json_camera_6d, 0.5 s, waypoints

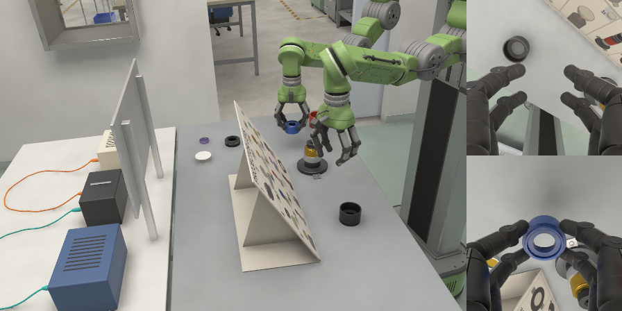R 202 -108 1431, 8 85 52, 98 3 -20, 32, tips 19 -24 146, 18 25 146, -18 25 146, -18 -25 146. L 264 -4 1091, 9 84 53, -65 -36 68, 42, tips 18 29 147, 18 -29 147, -18 -29 146, -18 29 147. Base. Camera 1625, -8 -85 -53
{"right": {"position": [0.202, -0.108, 1.431], "rotation": [0.187, -0.529, 0.828, 0.979, 0.033, -0.200], "gripper": 0.032, "thumb": [0.019, -0.024, 0.146], "index": [0.018, 0.025, 0.146], "middle": [-0.018, 0.025, 0.146], "ring": [-0.018, -0.025, 0.146]}, "left": {"position": [0.264, -0.004, 1.091], "rotation": [-0.758, 0.404, -0.512, -0.646, -0.356, 0.675], "gripper": 0.042, "thumb": [0.018, 0.029, 0.147], "index": [0.018, -0.029, 0.147], "middle": [-0.018, -0.029, 0.146], "ring": [-0.018, 0.029, 0.147]}, "base": [0.000, 0.000, 0.000]}

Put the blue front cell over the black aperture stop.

{"right": {"position": [0.237, -0.098, 1.316], "rotation": [-0.435, -0.445, 0.782, 0.897, -0.290, 0.334], "gripper": 0.018, "thumb": [0.019, -0.013, 0.143], "index": [0.018, 0.009, 0.141], "middle": [-0.018, 0.010, 0.141], "ring": [-0.018, -0.009, 0.141]}, "left": {"position": [0.264, -0.003, 1.090], "rotation": [-0.757, 0.414, -0.506, -0.646, -0.355, 0.676], "gripper": 0.042, "thumb": [0.018, 0.029, 0.147], "index": [0.018, -0.029, 0.147], "middle": [-0.018, -0.029, 0.146], "ring": [-0.018, 0.028, 0.146]}, "base": [0.000, 0.000, 0.000]}
